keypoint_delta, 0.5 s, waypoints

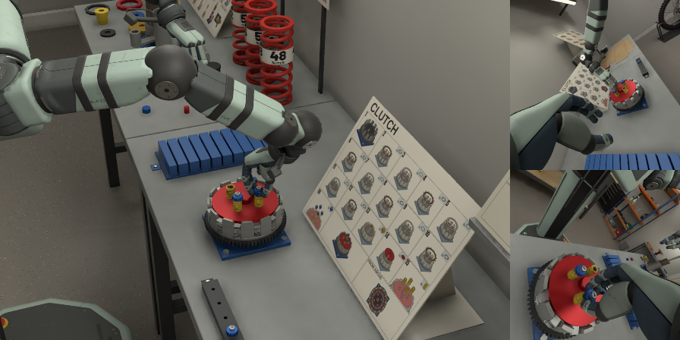R 0 934 1276, 0 100 0, -77 1 64, 14, tips 12 26 104, 21 52 105, 5 54 105, -8 36 47. L -153 801 1534, 4 97 -26, -76 20 62, 29, tips 13 -18 105, 20 -60 105, 5 -60 106, -8 -34 55. Base. Camera 1054, -1 57 82, 100 1 0

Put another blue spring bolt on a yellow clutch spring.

R499502500468500503532500499t501513496i498493498m500492497r500500500 L501500500502499497496501503t500500500i500500500m500500500r500500499 B500500500
